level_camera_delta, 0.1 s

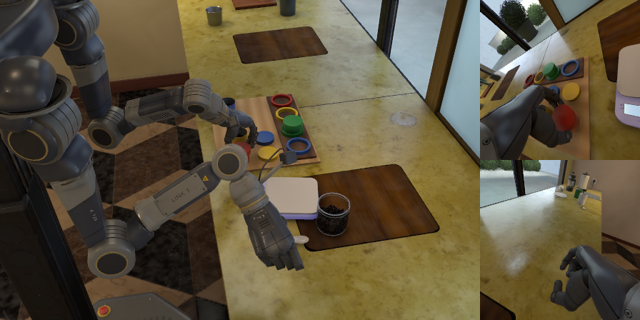R 76 788 649, 40 91 11, 24 1 -97, 12, tips 17 28 106, 18 66 108, 6 43 75, -10 40 66, -21 39 59. L -37 835 1073, -1 100 0, -76 -1 -65, 51, tips 15 -13 125, 24 -78 126, 6 -80 125, -10 -42 56, -22 -42 51. Base. Camera 887, -3 63 77, 100 5 0

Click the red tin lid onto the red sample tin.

R500500500500500500501t500500500i500499500m500500500r500500500l501500500 L500504500500500500485t502485499i498511498m500504499r500500501l501501501 B500500500
